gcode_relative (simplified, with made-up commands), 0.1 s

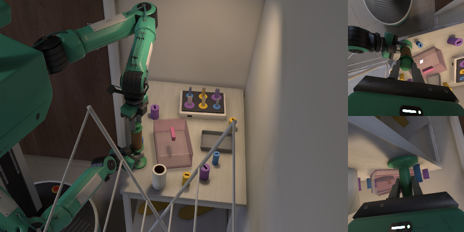R 418 287 55, 12 87 -48, -99 14 1, 29. L 418 283 236, 0 0 -100, 1 100 0, 31. Base. Camera 1033 -545 1334, -33 61 -72, 86 51 3

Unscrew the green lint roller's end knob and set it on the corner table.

T1 G91 G1 X0.0 Y0.0 Z0.0 A0.0 B0.0 C0.0 S0.9
T2 G91 G1 X0.0 Y0.0 Z0.0 A-0.1 B0.2 C11.7 S0.7
